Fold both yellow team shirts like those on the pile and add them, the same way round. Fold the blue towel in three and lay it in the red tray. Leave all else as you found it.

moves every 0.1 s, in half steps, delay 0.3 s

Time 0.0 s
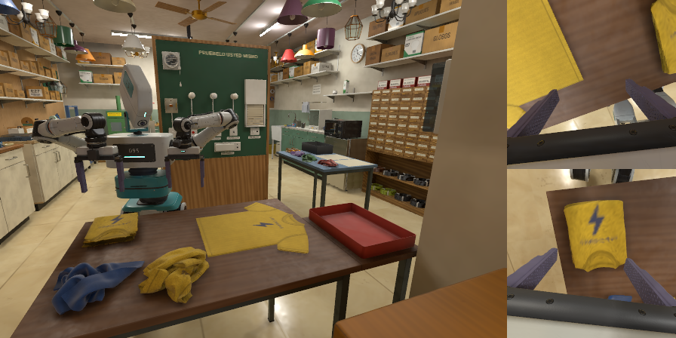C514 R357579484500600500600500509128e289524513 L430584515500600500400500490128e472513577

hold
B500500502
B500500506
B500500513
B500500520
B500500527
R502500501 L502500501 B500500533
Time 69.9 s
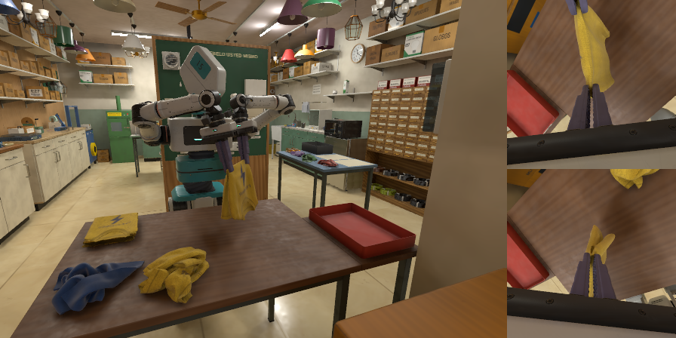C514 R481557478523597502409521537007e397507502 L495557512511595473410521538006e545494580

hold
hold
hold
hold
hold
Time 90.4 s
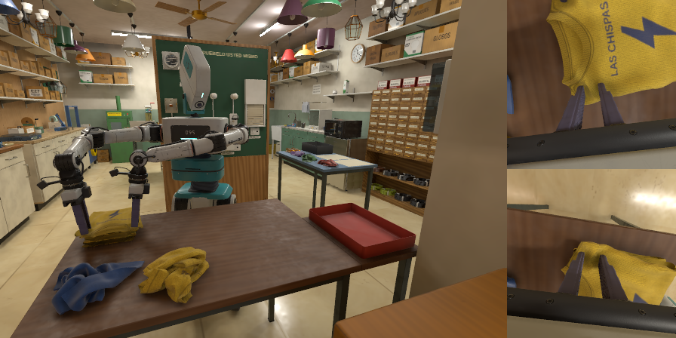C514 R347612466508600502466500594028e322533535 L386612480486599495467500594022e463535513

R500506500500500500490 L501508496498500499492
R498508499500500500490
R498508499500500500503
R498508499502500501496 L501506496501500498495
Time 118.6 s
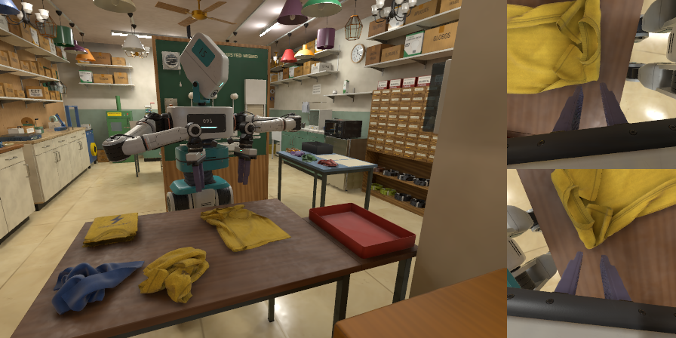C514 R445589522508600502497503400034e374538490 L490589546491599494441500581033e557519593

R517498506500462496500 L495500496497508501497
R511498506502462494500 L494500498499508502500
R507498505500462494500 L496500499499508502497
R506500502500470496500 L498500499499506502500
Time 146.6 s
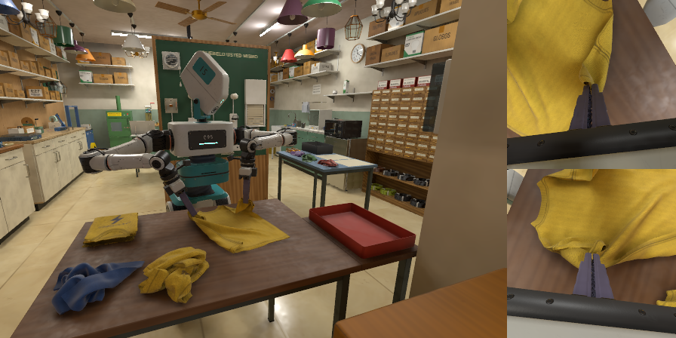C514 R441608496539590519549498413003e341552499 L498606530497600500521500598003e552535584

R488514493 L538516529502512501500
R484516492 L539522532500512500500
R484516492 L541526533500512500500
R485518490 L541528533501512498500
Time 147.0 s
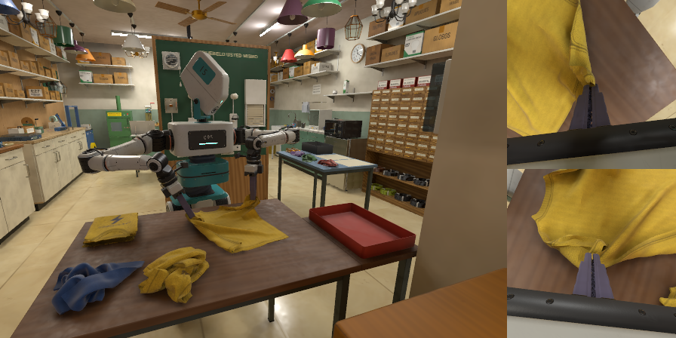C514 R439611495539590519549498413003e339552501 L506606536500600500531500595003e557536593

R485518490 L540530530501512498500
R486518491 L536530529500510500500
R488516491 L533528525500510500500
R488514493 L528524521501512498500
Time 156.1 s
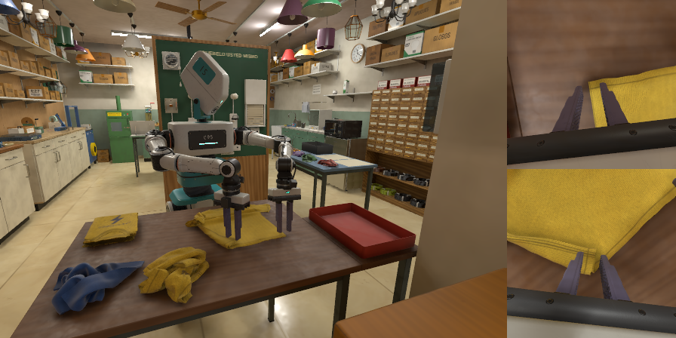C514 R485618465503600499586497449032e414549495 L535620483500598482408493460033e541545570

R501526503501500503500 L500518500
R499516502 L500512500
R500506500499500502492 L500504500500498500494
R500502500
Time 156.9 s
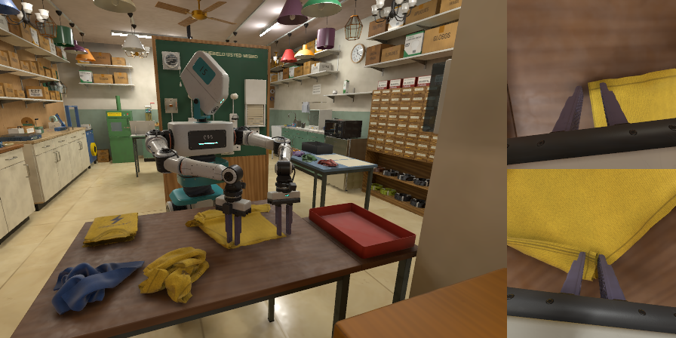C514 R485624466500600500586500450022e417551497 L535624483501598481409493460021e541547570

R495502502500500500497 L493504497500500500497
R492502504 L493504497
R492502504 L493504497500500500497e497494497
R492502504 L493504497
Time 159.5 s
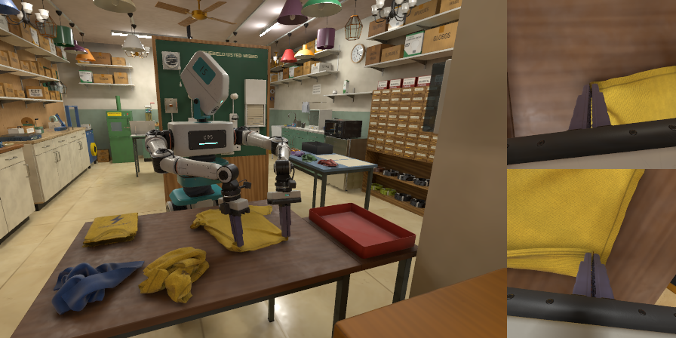C514 R492621455517598490558482421003e414551496 L537621472505595471408493461004e537546566

R505500493495512490500 L502500494494500498500
L501500498
hold
hold
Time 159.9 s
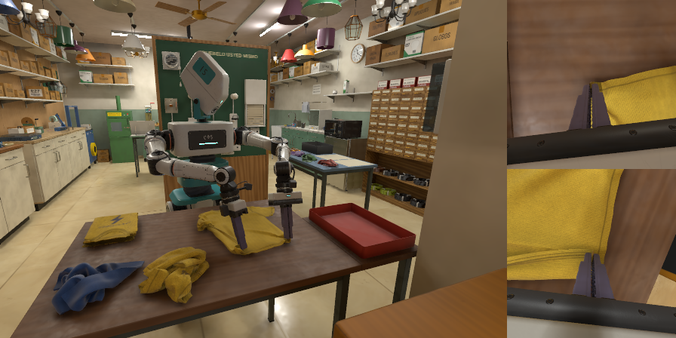C514 R495621452525595482545472415003e409553494 L538621469507594466408493461004e537547566

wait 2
R502502501
R502506501
R502508501
R502508501500500500510
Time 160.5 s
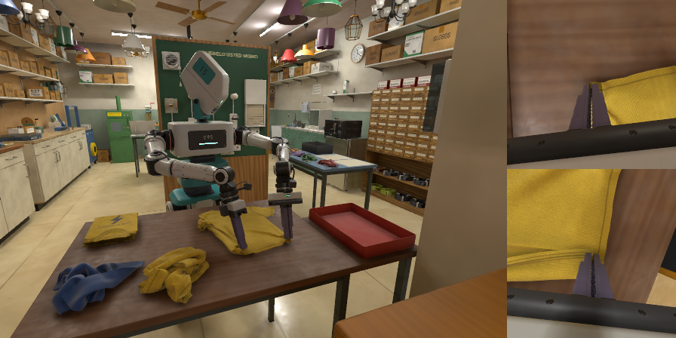C514 R495621452525595482545472415003e409553494 L538621469507593465408493461004e538547567

R502504501500500500506
hold
hold
hold
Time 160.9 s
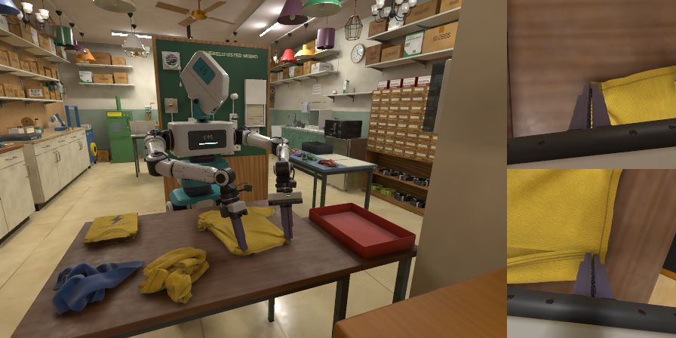C514 R495622452525595482545472415003e410553494 L538621469507593465408493461004e538547567

hold
hold
hold
R500500500500500500508
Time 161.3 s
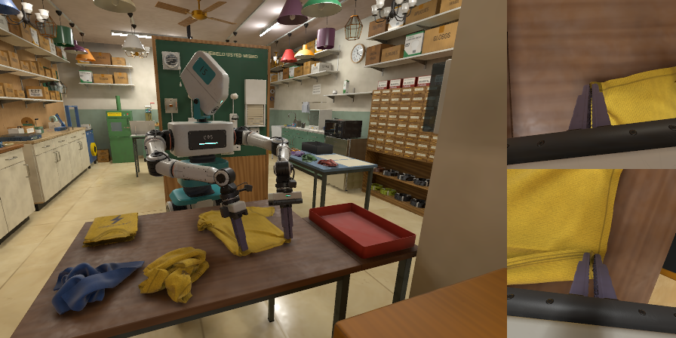C514 R495622452525595482545472415008e410553494 L538621469507593465408493461004e538547567

hold
R500498500500500500517
R499496502
R497496503502500501500 L500498500
R492488504504500500500 L498494499501500498500
R484476503507500498503 L496488499501498496500
R473464503508498496500 L489480496502498494500
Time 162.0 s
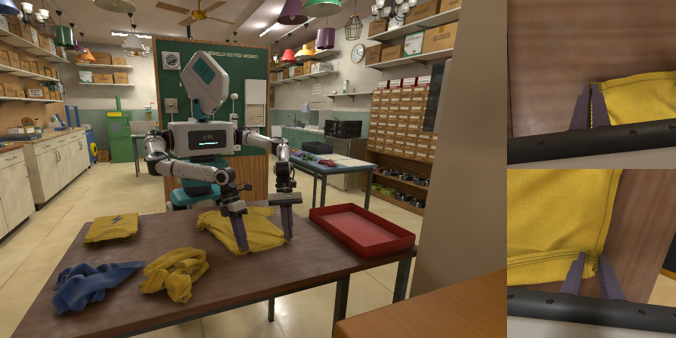C514 R495622452525595482545472415025e410553494 L538621469507593465408493461004e538547567

R464456504508498496500 L485474494502498494500
R460458504508498496500 L479470494503498497500
R461466507509498499500 L477472493503498497500e483476487
R462476511508498501500 L477478493501498496500
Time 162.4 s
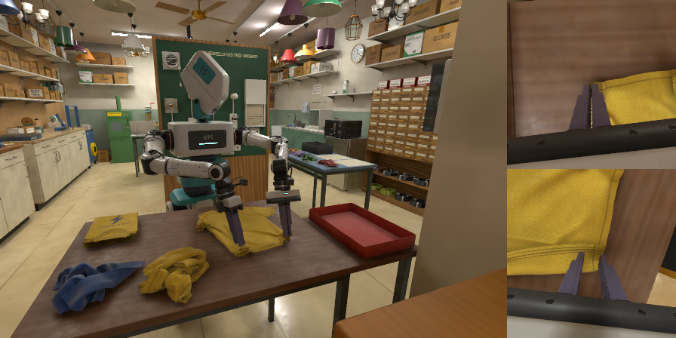C514 R490614453527596487545476414028e403551491 L536617468511594467408497460004e536544565

R461484518507500503503 L477484493501498496500
R456488526507500505500 L477494493501498492500
R454488532505500504500 L475498493500496489500
R451488539505500504500 L471502493500496489500
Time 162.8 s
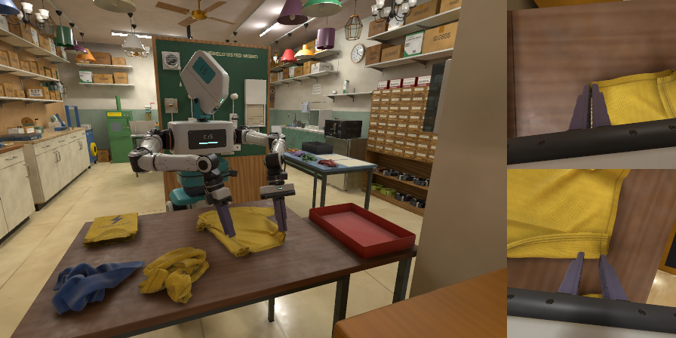C514 R481609455527596493546481413028e394548489 L531612467514594468409499459004e533540562

R450490543507500505500 L469502493500496489500
R448490547507500505500 L469506493500496487500
R447492551507500505500 L469506493500496487500
R446492552507500505500 L471506493500496489500
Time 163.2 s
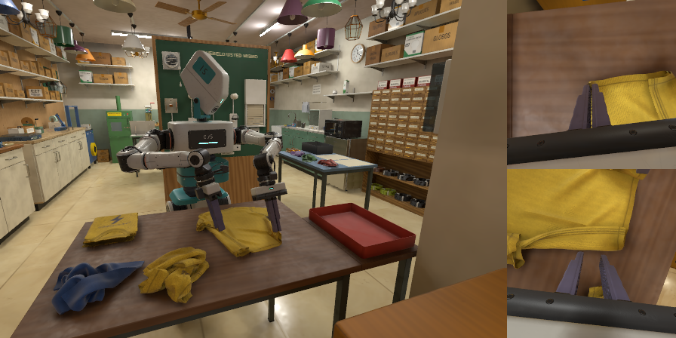C514 R471606464524597496546485413031e383548488 L525612465522592469411507456004e528540559

R448492553507500505503 L476508495500496489500
R451494552507500505500 L480512497502496488500
R454494549507500505500 L482514497502494490500
R457496546507500505500 L482518496502494490500
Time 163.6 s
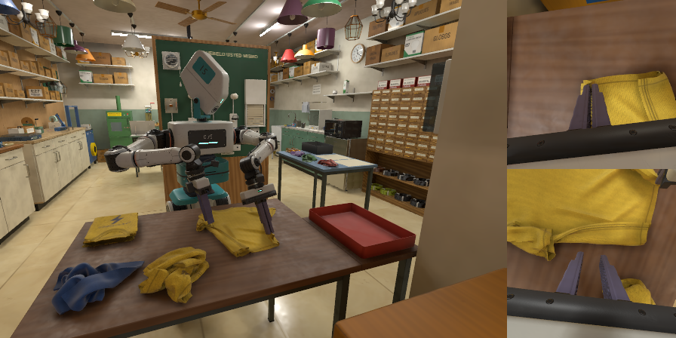C514 R459604475522598500546490412031e371547488 L519613464531590470413515453003e521540555

R463496542507500505500 L484522496502496490500
R468496535505500504500 L485526499502496490500
R474496531505500504500 L490522498502496488500
R481498523507500505500 L490516498502496488500
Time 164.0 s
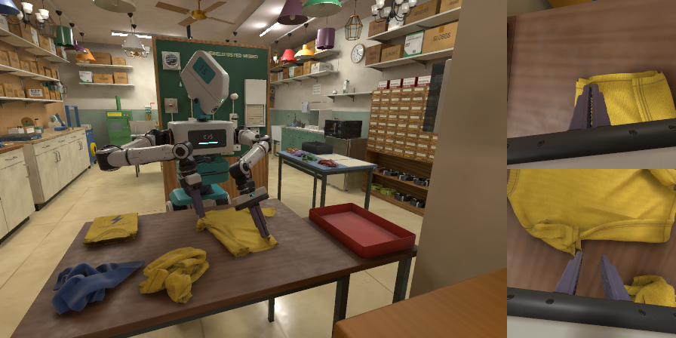C514 R450603485519598504546494412034e363547490 L515617463539588473416522450003e512543551

R489500513507500505500 L492510499502494490506
R495500507 L494506498
L494502498501500498513
L496498499
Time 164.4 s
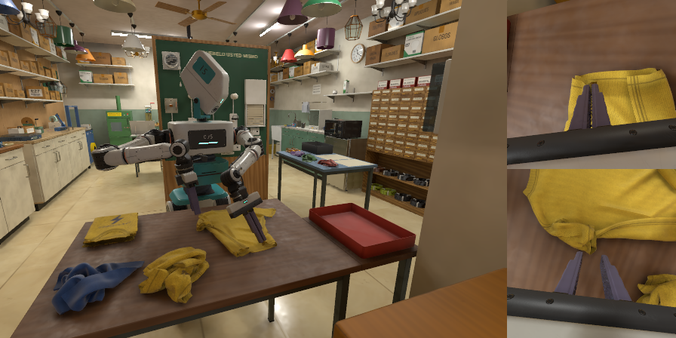C514 R445602490516598508546499411034e360547491 L513621463548585476420530448003e503547549

L496498499500500500508
L496496499
L496494499499500502503
L495482502500502504500
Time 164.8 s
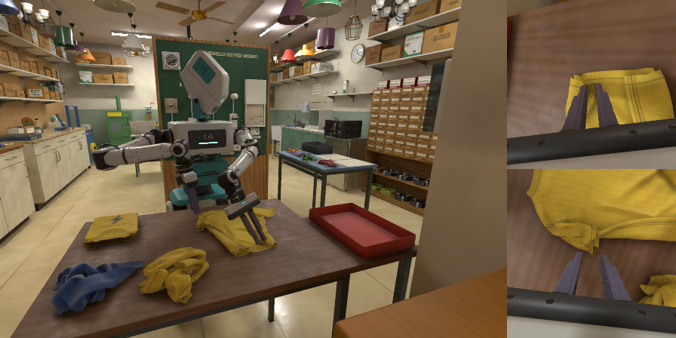C514 R445602490516598508546500411034e361547491 L512621463548584476421531447024e501547549

L494468504501504509500e530468505
L492462505500506511500
L493464506500504511500
L496480505499502508500
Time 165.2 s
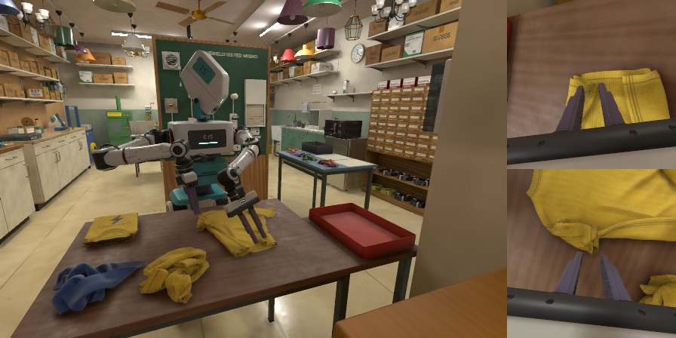C514 R445602490516598508546500411034e361547491 L511617463545586476419528449027e504544549

L499492502499500502503
L498500499500500500500
hold
hold
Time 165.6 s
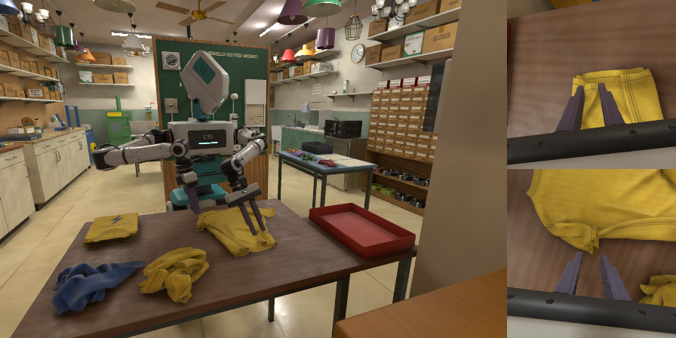C514 R445602490516598508546500411034e361547491 L510612464540588474417523450027e509540550

hold
hold
hold
R500500500499500502500 L501502509505508504500
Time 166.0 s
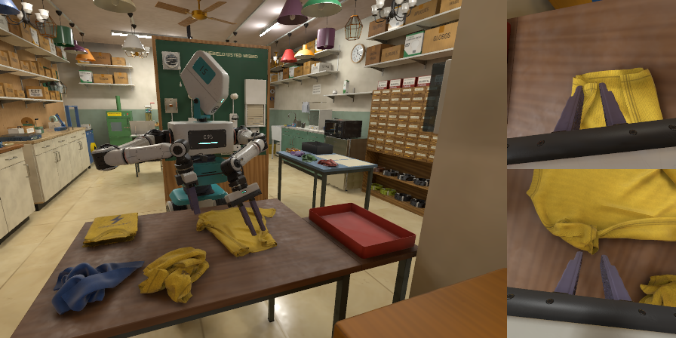C514 R445602490516598508546500411034e361547491 L510612464540588474417523450030e509540550

R502502501499502504500 L503502520510514508500
R506504502499504504500 L509500533512516509500
R507504503499504502500 L510500547512518509500
R509504505499504502500 L511500562510518508500
R512506507499504502500 L515500574510516508500e579482547
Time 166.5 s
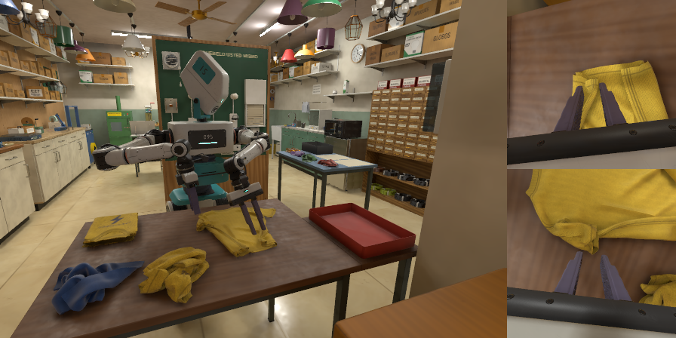C514 R446603490514599507545500411034e362547490 L510612468534591476412522459030e515539552

R514508507499504502500 L520500584512516509500e578484553
R513508505499504504500 L521502593514516509500e576488558
R514508507 L523500598514516509500e574484566
R514510507499504502500 L523502603512516509500
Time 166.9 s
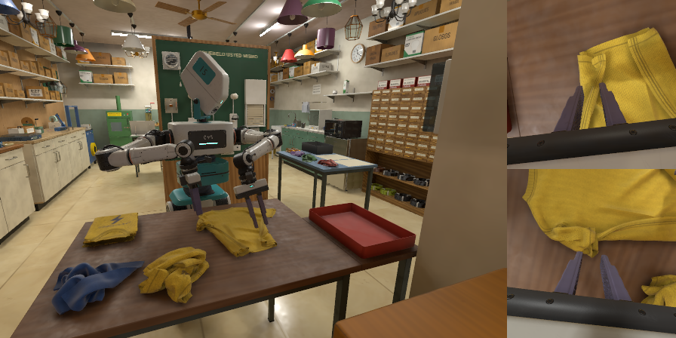C514 R448604491513599506542500409034e365548489 L513612483526594479406519472030e532535562

R516508508499504502500 L523500603512516509500
R516508508497504503500 L523500603514518509500
R514508507 L524502601514518509500
R515508506499504502500 L521502598514516509500
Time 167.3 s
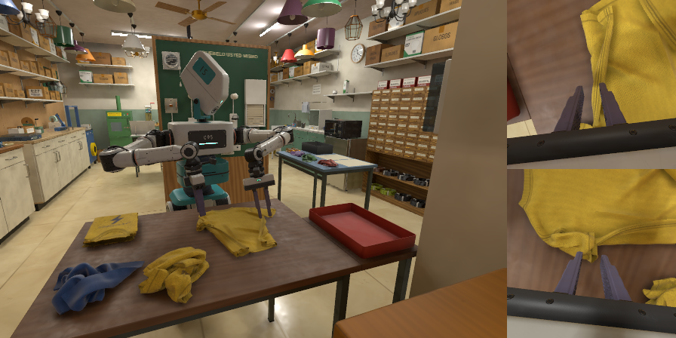C514 R451606493511599505540501408034e368548489 L517612502518597482402515484030e544533573

R513508505499504502500 L520500589512516507500
R511506506499504504500 L519500580512516507500e526494563
R509504505 L515500570514516509500
R509504504499502502500 L511500557514518509500
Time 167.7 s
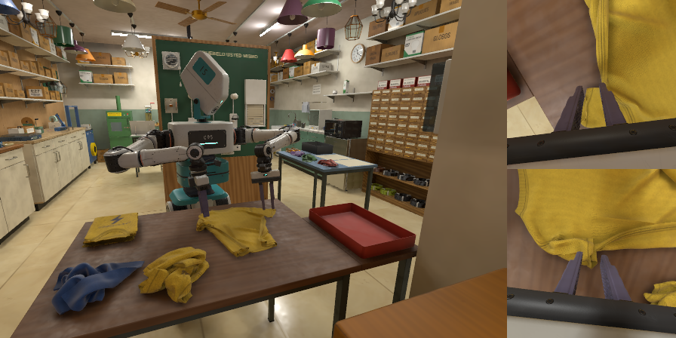C514 R455607494509600504537500407034e374549488 L523612526509599490400509500030e558534595

R506504502499504502500 L508500541512518509500
R504502501499504502500 L505502527512516507500
R502502501499502502500 L501502513
hold
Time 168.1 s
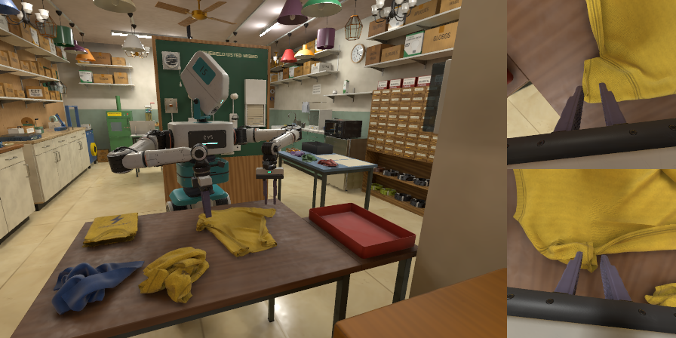C514 R456608495507600503535500406034e377549488 L525612538502600497401502514030e561533605

hold
R500498500 L500500500500500500500
hold
hold
R497510501499500504500 L507508492500506504500
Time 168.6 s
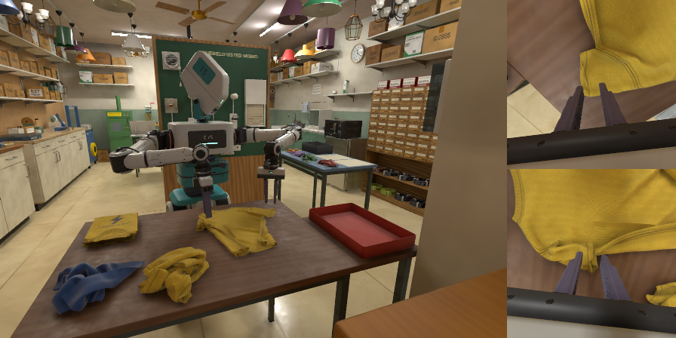C514 R456609495506600502534500406034e378549488 L525612540500600500402500518030e561534605

R497518503496500505500 L514520486501512509500
R498528506497500507500 L516530485503514510500
R498534506497500507500 L515534484501512509500
R499538502 L508536490500508504500
R500540500 L503534497
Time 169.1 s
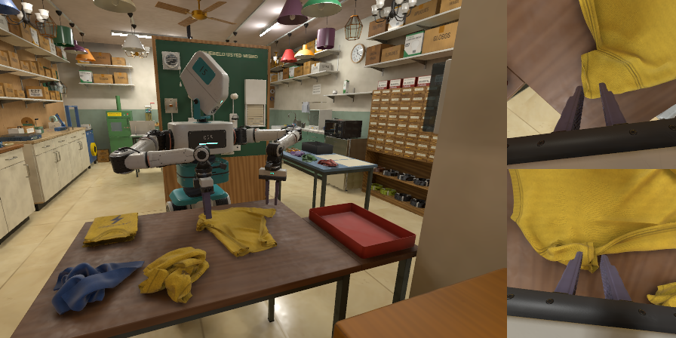C514 R456611496504600501534500406034e380550488 L527615538496600501403496523030e561536604

R498536499 L500528500
R500526500 L500524500
R500514500
R500506500 L500504500
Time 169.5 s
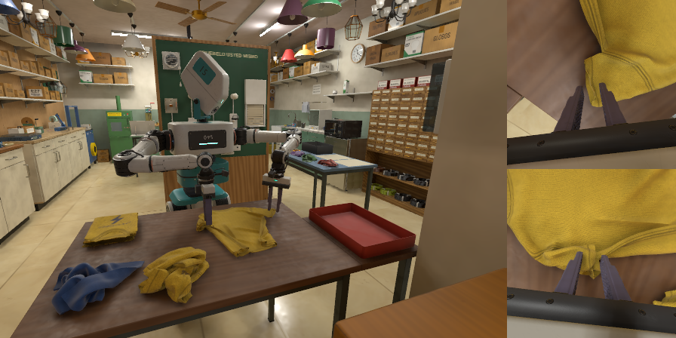C514 R456620496501600500534500406034e381554489 L529622537493600503404493528030e561540603

hold
R500502500499500502500
R500500500499500502492 L500504500499500502496
R500500500
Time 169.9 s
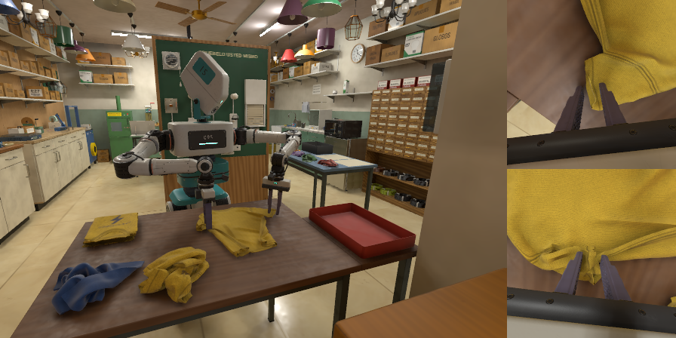C514 R456622496501600500534500406034e380554489 L529624537493600502404493528030e561540603

hold
L497504501
R500502500500500500503
hold
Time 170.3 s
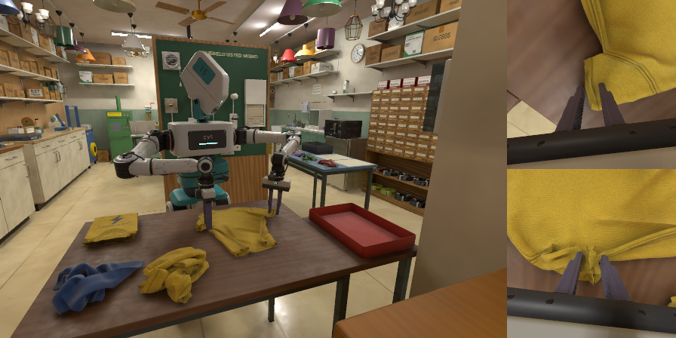C514 R456622496500600500534500406032e381554489 L529624536493600502404493528026e561540603

R499500502500500500495 L497504501500500500495
L495504502
R499500504500500500490 L492502504502500501490
R498500506500500500490 L490502503501500503490
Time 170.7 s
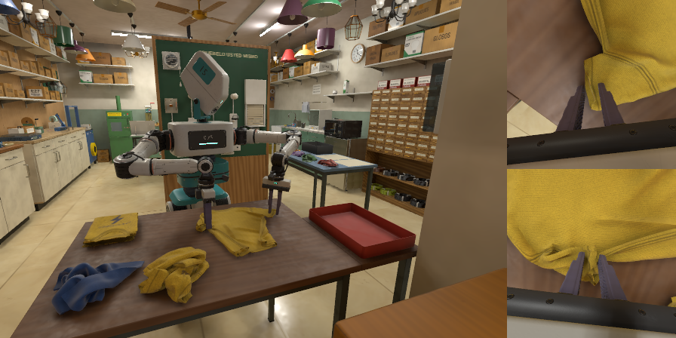C514 R456622497500600499534499406029e381554489 L529624536493600502404493528022e561540603

R498500506500500500490 L493502502500500500497
R500500506500500500491 L492502504
R499500504500500500497 L492502504500500500497
R499502504 L494502504e501494498
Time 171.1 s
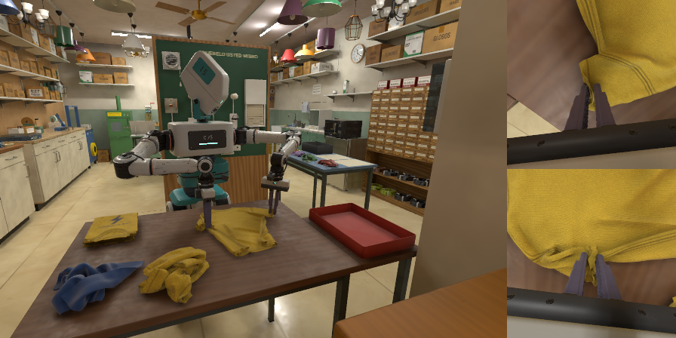C514 R455622498500600499534499406009e380554489 L527624537493600502404493528008e561540603

R499502504500500500504 L497504503500500500504
L497502501
R500500500
R500500500500500500495 L499502502500500500495
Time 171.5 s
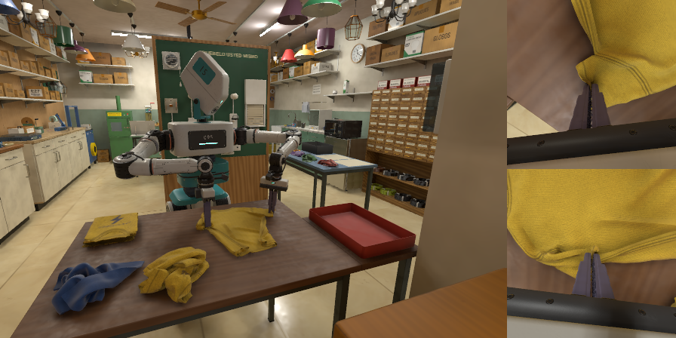C514 R455622499500600499534499406004e380555489 L526624537493600502404493528003e561539603

L499502502
L497502501
hold
L500502500
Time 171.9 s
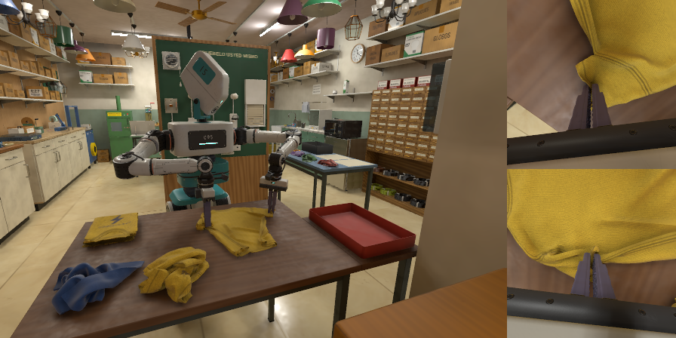C514 R455622499500600499534499406006e380555489 L526624537493600502404493528005e561539603

hold
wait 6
R501488503503492499500 L500500500489498500500
R502474507504484495500 L500496500479498499500
R501456509502480494500 L502492501475498497500
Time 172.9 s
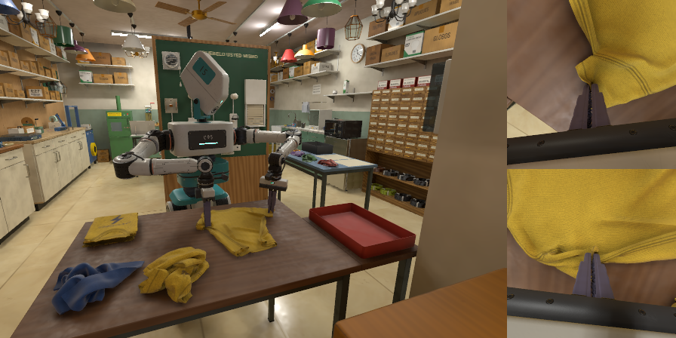C514 R455622499500600499534499406003e380555489 L525624537493600502404493528003e561539603

R502444511502478494500 L500492500477500498500
R501438513504478495500 L500494500485500499500
R501440515503480497500
R503452516503480497500
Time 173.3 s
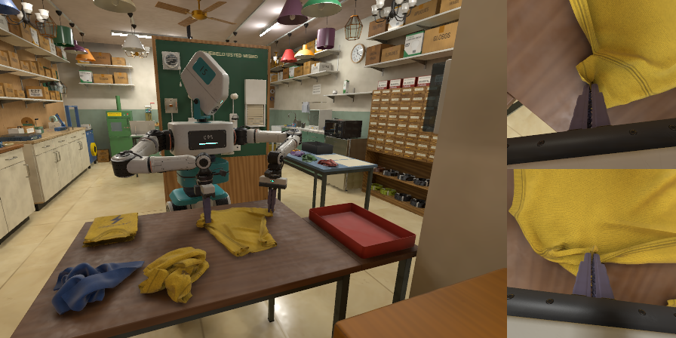C514 R455615500504600501545499411003e378551488 L526623538495599488404498528003e563540612

R504468517504478495500
R508484518504478495500
R511496521504476495500
R518502526506474496500
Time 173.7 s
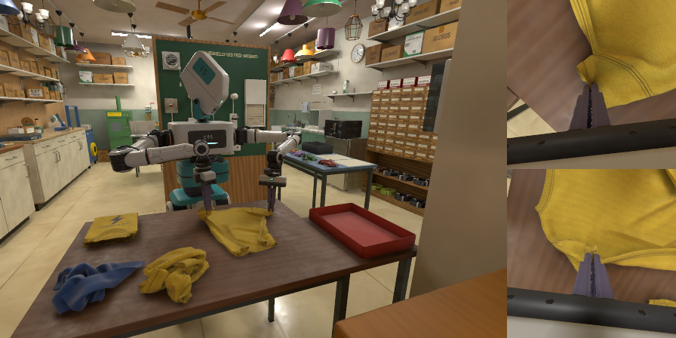C514 R456604504506600504558500419003e378547488 L526623538495598483404500528003e563540614

R524504528506474496500e522496500
R529504530505476498500e528500500
R533504532504476495500
R537506531504476495500
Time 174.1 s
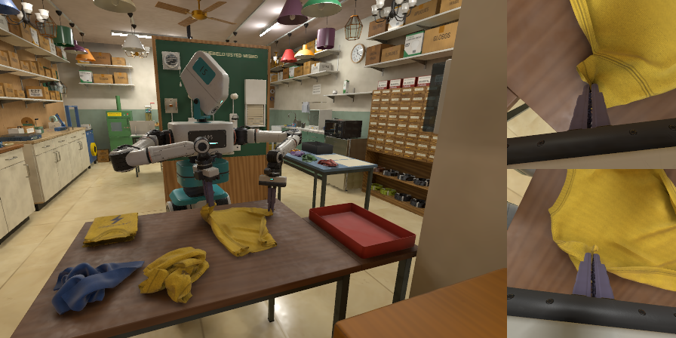C514 R459603509509599509572500431003e381547488 L526623538495598483404500528003e563540614

R538506529506476496500
R536506529506474496500
R535508526504474495500
R537516522504478501500
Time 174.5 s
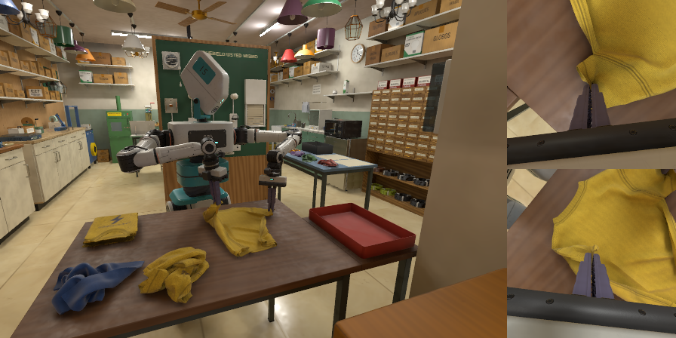C514 R466604515509599514584500445003e389549488 L526623537495598483404500528003e563540614

R537524520503482510500
R539534521500484511500
R542540520500484511500
R540542519500482511500
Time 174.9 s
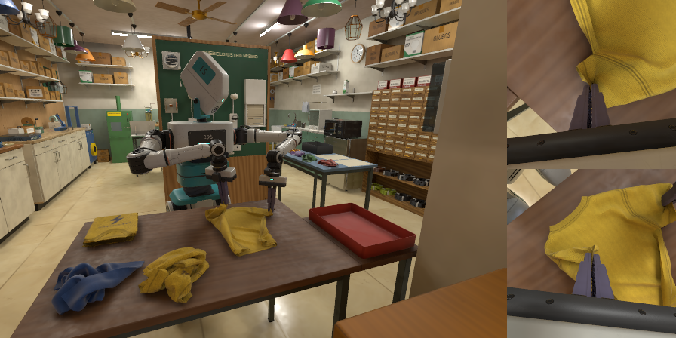C514 R474606521506598520592502461003e400551490 L526623538495598483404500528003e563540614

R536540518500482511500
R526532512500482511500
R514522507501484509500
R507512505500490504500
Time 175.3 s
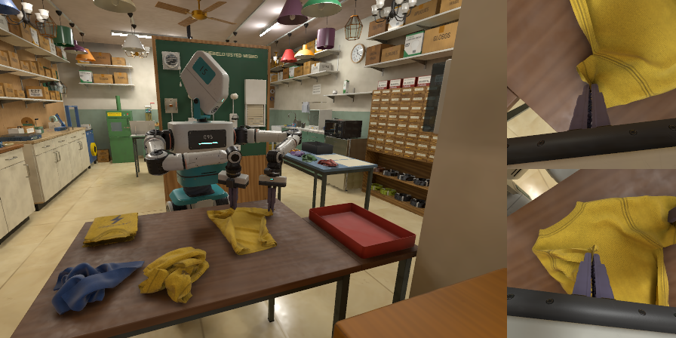C514 R483615525494598520596511473003e415553496 L526623538495599484404500528003e563540614

hold
hold
hold
hold
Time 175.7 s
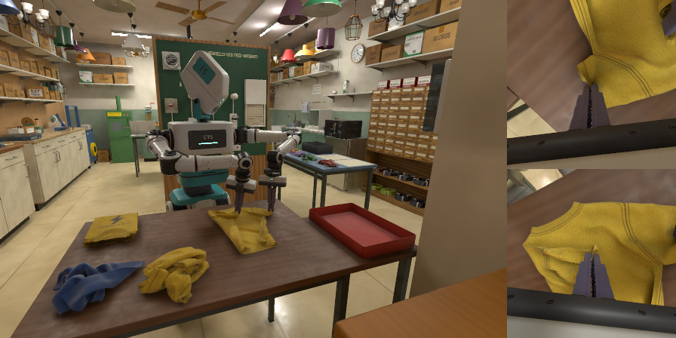C514 R486619527487597520597517482003e421554500 L526623537495598483404500528003e563540614

hold
R497500497498500499500
R494502493496500499500
R491504490494502498500
R485506488495502496500
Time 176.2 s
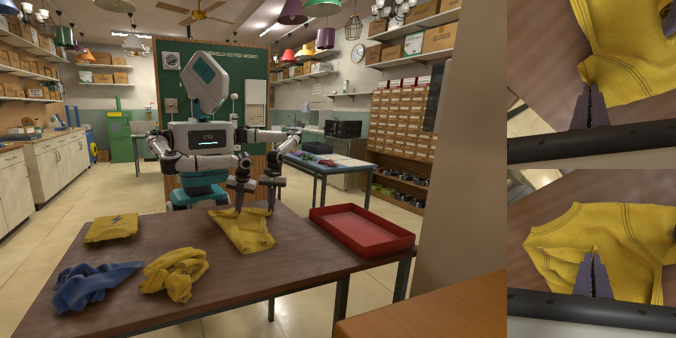C514 R485619526487597519597516482003e420554499 L526623538495598483404500528003e563540614

R483506487495500496500
R482508485494500498500
R482508485494500498500
R483506487495502496500
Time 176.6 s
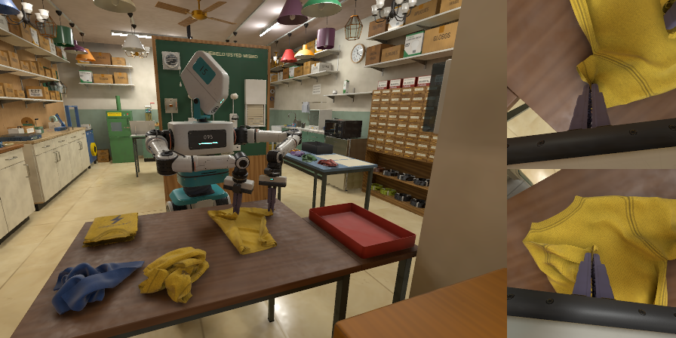C514 R483620524490598516597513481003e416554497 L526623538495598483404500528003e563540614

R488504491495502496500
R494504493494500498500
R498502495496500499500
R499500497
